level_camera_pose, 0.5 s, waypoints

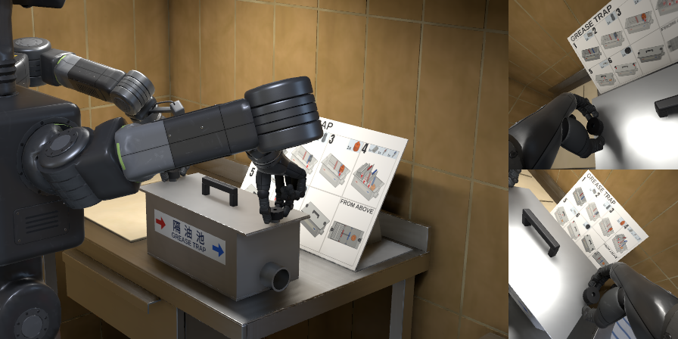R 44 550 1529, 0 100 -1, 53 1 85, 36, tips 15 21 124, 23 73 125, 7 72 125, -10 40 66, -22 39 59. L -175 549 1784, 1 100 0, -54 0 -84, 36, tips 15 -21 124, 24 -72 125, 7 -72 126, -10 -40 66, -22 -39 59. Base. Camera 723, 0 29 96, 100 -1 0
R511638632500600499553501585036t500500500i500500500m500500500r500500500l500500500 L456637696501600500446500416036t500500500i500500500m500500500r500500500l500500500 B500500500

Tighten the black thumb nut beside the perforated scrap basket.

R511638632500600499508501600023t500509500i500491500m500496500 L456637696500600501491501400025t500495500i500505500m500506500
